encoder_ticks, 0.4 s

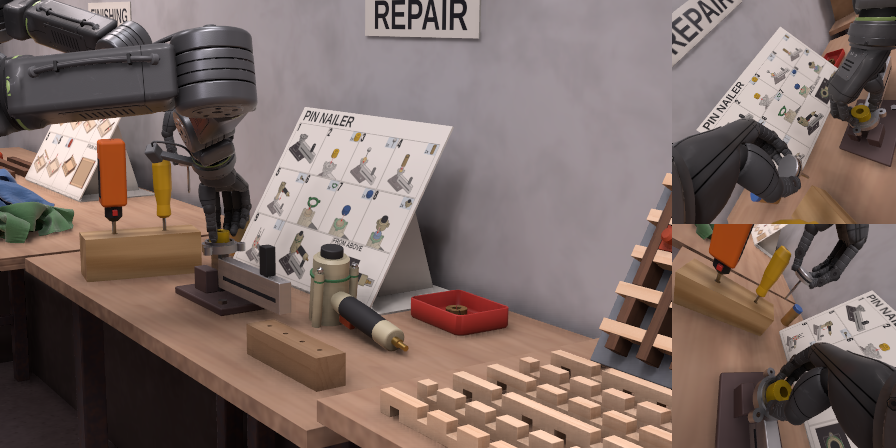R joints 101 41 -111 115 69 -41 37, 489 -52 102, 0 0 -100, 67 74 0, 25, tips 13 21 105, 18 57 106, 3 59 105, -10 51 102, -23 54 91. L joints 119 43 -116 115 78 -50 51, 514 95 197, 0 0 -100, -88 47 0, 23, tips 12 -21 104, 18 -57 106, 3 -56 105, -11 -49 102, -23 -52 91. Torso joints 646. Base. Camera -239 -1509 422, 53 82 -19, 84 -54 0
3192,2512,782,3354,2832,1578,2469,25,13,21,105,18,57,106,3,59,105,-10,51,102,-23,54,91,3404,2535,730,3360,2939,1482,2627,23,12,-21,104,18,-57,106,3,-56,105,-11,-49,102,-23,-52,91,646,0,0,2048

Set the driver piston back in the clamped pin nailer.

3207,2515,790,3358,2856,1568,2459,48,12,7,105,18,71,106,4,73,105,-10,72,102,-23,71,92,3405,2535,730,3360,2939,1482,2627,8,14,-37,99,17,-45,101,4,-51,103,-11,-49,102,-23,-52,91,646,0,0,2048
